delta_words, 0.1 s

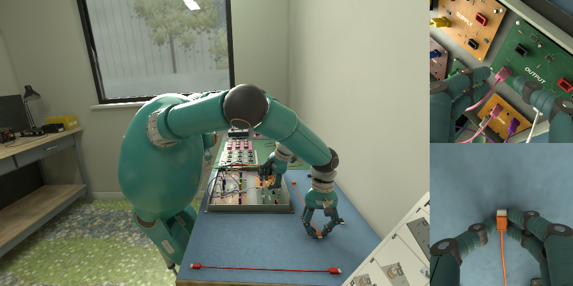R 280 483 605, 0 100 2, -99 0 11, 12, tips 0 -14 146, 12 15 147, -12 14 148. L 177 434 856, -28 88 39, 29 47 -84, 27, tips 0 23 146, 12 -21 146, -12 -22 147. Base. Camera 501, -2 28 96, 100 8 0

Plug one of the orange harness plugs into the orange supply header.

R right 1 down 2 tipaway 0 close 12t500504498i500497498m500496498 L right 19 up 26 tipaway 0 open 3t500501500i500498500m500498500 B500500500
